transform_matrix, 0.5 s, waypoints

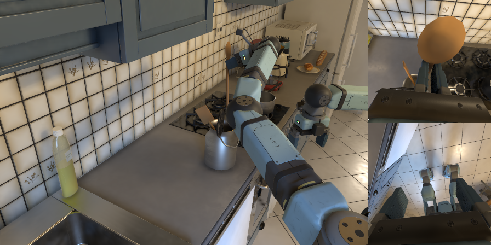R 509 53 1171, 0 0 -100, 0 -100 0, 94. L 880 197 1340, 58 62 -52, 68 -73 -11, 9. Camera -245 655 1717, 86 -20 -47, -23 -97 1
right matrix: 1.000 -0.001 0.000 0.509 -0.001 -1.000 0.000 0.053 0.000 0.000 -1.000 1.171; gripper: 0.094
left matrix: 0.450 0.675 0.585 0.880 0.291 -0.730 0.619 0.197 0.845 -0.108 -0.525 1.340; gripper: 0.009

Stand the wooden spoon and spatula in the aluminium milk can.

right matrix: 1.000 -0.001 0.000 0.508 -0.001 -1.000 0.000 0.054 0.000 0.000 -1.000 1.171
left matrix: 0.433 0.701 0.567 0.896 0.285 -0.703 0.652 0.221 0.855 -0.121 -0.504 1.325; gripper: 0.000
